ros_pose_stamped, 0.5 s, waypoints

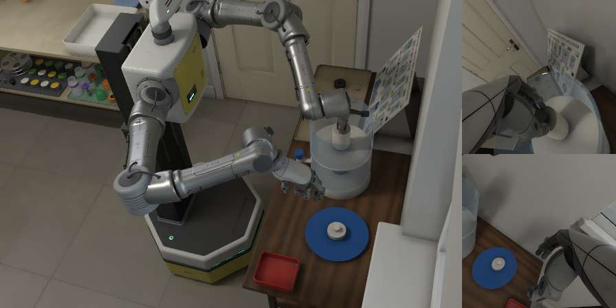R 607 -379 1100, 0 0 -100, 100 1 0, 67, tips 12 9 134, 26 92 136, 7 93 136, -11 43 71. L 658 -40 1037, 0 0 -100, 13 -99 0, 28, tips 14 -26 134, 26 -69 136, 7 -71 135, -11 -46 60. Base. Camera 866 -1249 2382, -30 57 -76, 94 32 -13
right_pose: {position: {x: 0.6071, y: -0.3791, z: 1.0997}, orientation: {x: 0.705, y: 0.709, z: 0.000, w: 0.001}}
right_gripper: {position: 0.0674}
right_thumb: {thumb_x: 0.0118, thumb_y: 0.0091, thumb_z: 0.1340}
right_index: {index_x: 0.0258, index_y: 0.0923, index_z: 0.1356}
right_middle: {middle_x: 0.0072, middle_y: 0.0932, middle_z: 0.1356}
right_ring: {ring_x: -0.0109, ring_y: 0.0435, ring_z: 0.0709}
left_pose: {position: {x: 0.6577, y: -0.0400, z: 1.0373}, orientation: {x: -0.998, y: -0.063, z: 0.002, w: 0.002}}
left_gripper: {position: 0.0277}
left_thumb: {thumb_x: 0.0145, thumb_y: -0.0258, thumb_z: 0.1344}
left_index: {index_x: 0.0262, index_y: -0.0686, index_z: 0.1356}
left_middle: {middle_x: 0.0072, middle_y: -0.0709, middle_z: 0.1351}
left_ring: {ring_x: -0.0112, ring_y: -0.0464, ring_z: 0.0602}
base: {forward: 0.0000, left: 0.0000, turn_left: 0.000}

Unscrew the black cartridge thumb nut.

right_pose: {position: {x: 0.6073, y: -0.3793, z: 1.0995}, orientation: {x: 0.705, y: 0.709, z: 0.000, w: 0.001}}
right_gripper: {position: 0.0676}
right_thumb: {thumb_x: 0.0116, thumb_y: 0.0092, thumb_z: 0.1340}
right_index: {index_x: 0.0258, index_y: 0.0925, index_z: 0.1356}
right_middle: {middle_x: 0.0072, middle_y: 0.0933, middle_z: 0.1356}
right_ring: {ring_x: -0.0110, ring_y: 0.0436, ring_z: 0.0707}
left_pose: {position: {x: 0.6591, y: -0.0396, z: 1.0376}, orientation: {x: -0.970, y: 0.242, z: 0.001, w: 0.001}}
left_gripper: {position: 0.0459}
left_thumb: {thumb_x: 0.0134, thumb_y: -0.0188, thumb_z: 0.1339}
left_index: {index_x: 0.0262, index_y: -0.0811, index_z: 0.1356}
left_middle: {middle_x: 0.0072, middle_y: -0.0802, middle_z: 0.1352}
left_ring: {ring_x: -0.0112, ring_y: -0.0451, ring_z: 0.0672}
